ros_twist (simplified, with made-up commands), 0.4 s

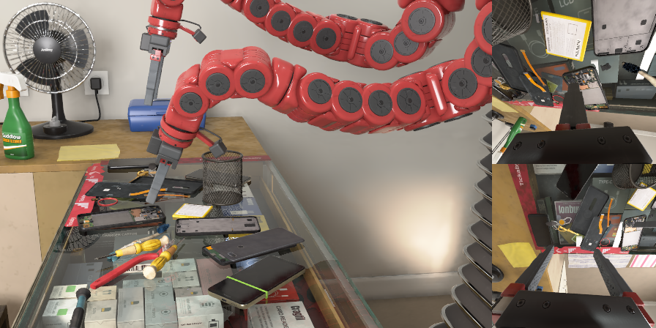R 732 -215 978, 21 -2 -98, 9 100 0, 80. L 731 9 820, 34 -29 -90, 16 96 -25, 0. Camera 692 1067 1183, -13 -95 -27, -99 13 0

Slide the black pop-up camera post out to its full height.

right_twist: {linear: {x: 0.000, y: -0.001, z: 0.000}, angular: {x: 0.00, y: 0.00, z: 0.00}}
right_gripper: {position: 0.080}
left_twist: {linear: {x: 0.000, y: 0.000, z: 0.000}, angular: {x: 0.00, y: 0.00, z: 0.00}}
left_gripper: {position: 0.000}
